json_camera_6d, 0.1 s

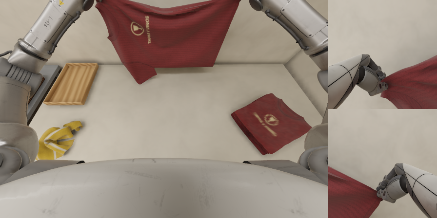R 321 -498 501, -1 -5 100, -1 -100 -5, 0, tips 17 40 135, 25 53 135, 8 52 136, -11 51 132. L -280 -496 507, 0 -4 100, 0 100 4, 0, tips 16 -37 134, 25 -53 135, 7 -53 137, -11 -51 132. Base. Head 0 60. Camera 674, 0 -49 -87
{"right": {"position": [0.321, -0.498, 0.501], "rotation": [-1.000, 0.005, -0.006, -0.005, -0.999, -0.050], "gripper": 0.000, "thumb": [0.017, 0.040, 0.135], "index": [0.025, 0.053, 0.135], "middle": [0.008, 0.052, 0.136], "ring": [-0.011, 0.051, 0.132]}, "left": {"position": [-0.280, -0.496, 0.507], "rotation": [1.000, -0.001, -0.001, 0.001, 0.999, 0.045], "gripper": 0.000, "thumb": [0.016, -0.037, 0.134], "index": [0.025, -0.053, 0.135], "middle": [0.007, -0.053, 0.137], "ring": [-0.011, -0.051, 0.132]}, "base": [0.000, 0.000, 0.000], "head": [0.001, 1.052]}

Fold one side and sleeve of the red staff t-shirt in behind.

{"right": {"position": [0.320, -0.520, 0.491], "rotation": [-1.000, 0.005, -0.006, -0.005, -0.997, -0.075], "gripper": 0.000, "thumb": [0.022, 0.077, 0.116], "index": [0.019, 0.033, 0.125], "middle": [0.005, 0.040, 0.129], "ring": [-0.011, 0.052, 0.132]}, "left": {"position": [-0.280, -0.518, 0.497], "rotation": [1.000, -0.001, 0.000, 0.001, 0.997, 0.078], "gripper": 0.000, "thumb": [0.018, -0.059, 0.126], "index": [0.022, -0.042, 0.131], "middle": [0.006, -0.045, 0.132], "ring": [-0.011, -0.052, 0.131]}, "base": [0.000, 0.000, 0.000], "head": [0.000, 1.052]}
